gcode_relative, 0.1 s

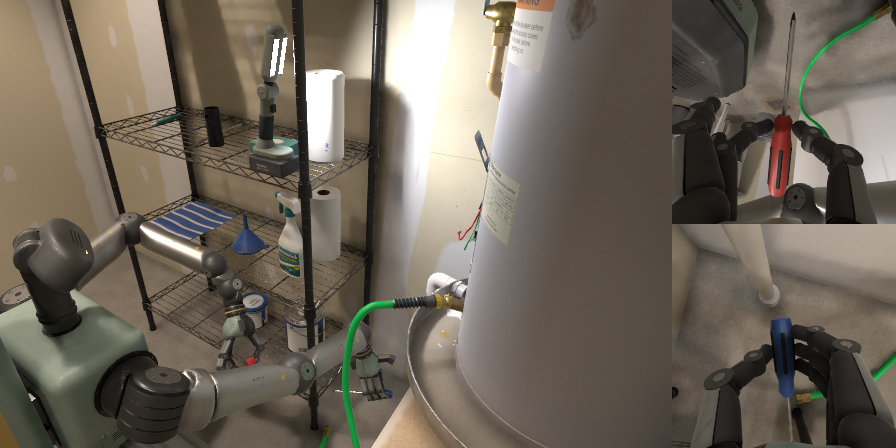R 696 -390 200, 0 -43 -90, -95 -29 14, 20, tips 0 -20 144, 23 16 146, 0 18 146, -23 18 146. L 408 -106 403, -37 -54 -75, 88 -47 -9, 21, tips 0 19 144, 23 -77 145, 0 -19 146, -23 -78 145. Camera -194 -815 1355, 73 49 -48, 55 -83 0

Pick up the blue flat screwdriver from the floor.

T1 G91 G1 X0.2 Y-0.3 Z8.8 A0.0 B0.0 C0.0 S5.5
T2 G91 G1 X-0.2 Y0.4 Z8.8 A0.0 B0.0 C0.0 S5.9
